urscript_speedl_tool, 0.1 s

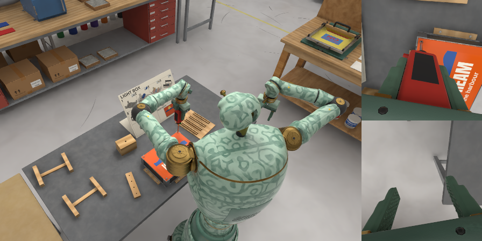R 503 995 987, 0 100 -1, -86 0 51, 66. L 52 1090 1054, -1 100 -1, 64 0 -76, 42. Base. Camera 1305, 4 73 68, 100 -5 0

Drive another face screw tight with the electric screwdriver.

speedl(in_tool([0.000, 0.000, 0.000, 0.00, 0.00, 0.00]), a=5) # right
rq_move(101) # right
speedl(in_tool([0.000, 0.000, 0.000, 0.00, 0.00, 0.00]), a=5) # left
rq_move(181) # left
set_base([0.000, 0.000, 0.00])
